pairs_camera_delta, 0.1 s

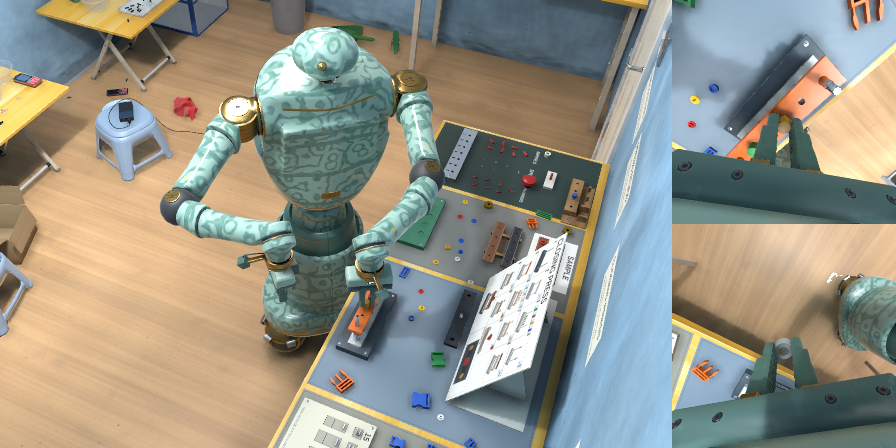R -138 175 1673, -1 69 73, -34 -69 64, 18. L 79 196 1685, -1 68 73, -99 7 -8, 14. Base. Camera 1479, 1 -68 -73

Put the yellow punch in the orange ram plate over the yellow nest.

R: position x=+0 y=+0 z=+0 grip=-18 | L: position x=+0 y=+4 z=+3 grip=-14 | base forward=+0 left=+0 turn_left=+0.0
